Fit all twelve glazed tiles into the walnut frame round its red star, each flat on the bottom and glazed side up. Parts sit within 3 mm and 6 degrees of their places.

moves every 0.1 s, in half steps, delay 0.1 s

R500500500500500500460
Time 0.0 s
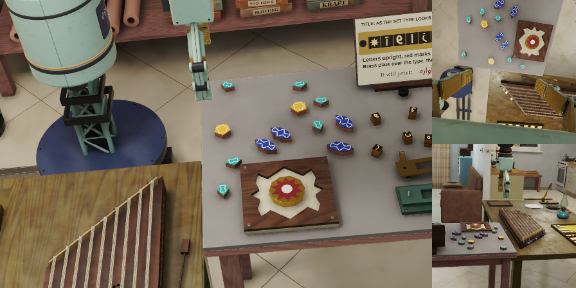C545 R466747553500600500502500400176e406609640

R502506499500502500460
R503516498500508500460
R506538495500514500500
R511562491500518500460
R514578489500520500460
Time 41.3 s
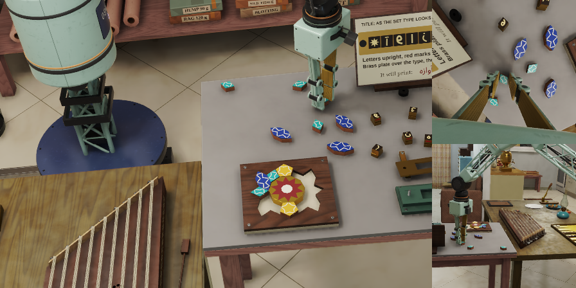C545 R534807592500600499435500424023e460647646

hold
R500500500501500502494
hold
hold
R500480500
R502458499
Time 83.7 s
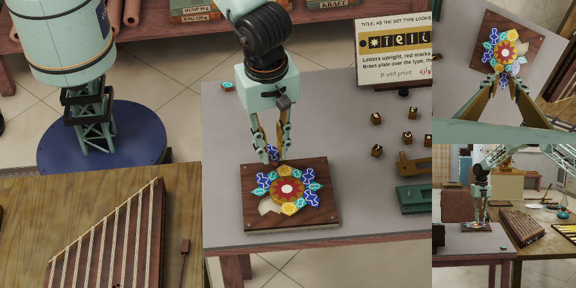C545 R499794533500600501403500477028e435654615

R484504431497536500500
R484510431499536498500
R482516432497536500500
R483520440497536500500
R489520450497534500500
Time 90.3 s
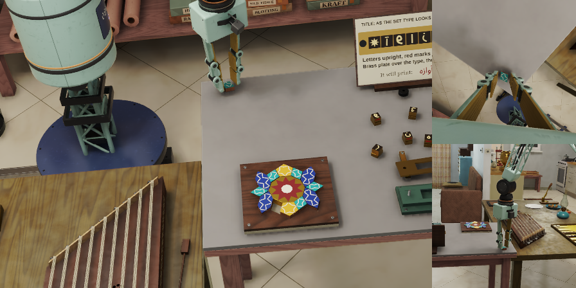C545 R473806616500600500414500449037e432617652

hold
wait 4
R500500500500500500494
hold
hold
R500480500
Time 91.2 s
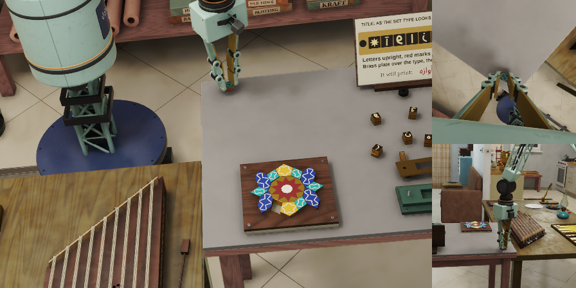C545 R473806616500600500414500449022e432617652

R499460498
R501452492500504500500
R505460478500508500500
R514470448500514500500
R519476421500518500500
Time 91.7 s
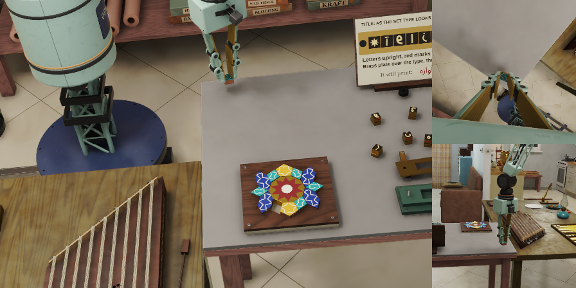C545 R473798614500600500412500452022e428612654

R524488402502520499500
R523496397500522500500
R525500396497522500500
R525502396496520498500
R525502396496520498500
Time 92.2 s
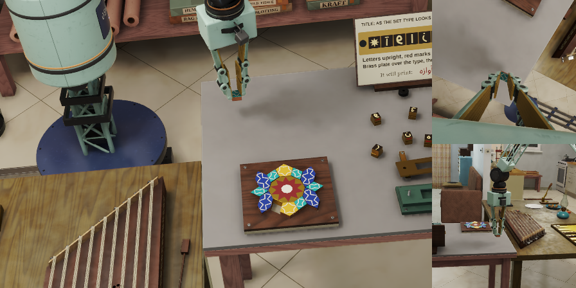C545 R479794590499600502405500469022e427619643

R523502394496522498500
R526502395494522499500
R525502396494520499500
R525502396496520498500
R525502396496522498500
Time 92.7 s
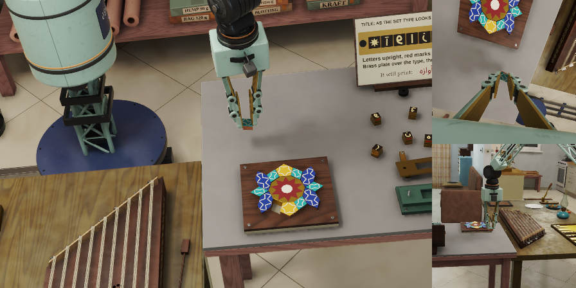C545 R486794563499600502401499487022e429632629

R526502395496522498500
R526504395496520498500
R526504395496520498500
R525506396495522497500
R526510398495522497500
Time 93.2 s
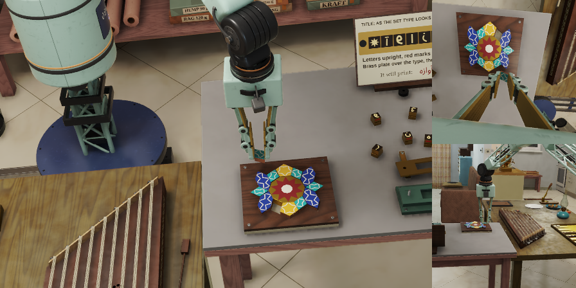C545 R492794535499600503400499506022e432650615

R526514398493520498500
R523518407494520499500
R519520424496520498500
R513518449496514498500
R509512473496508498500
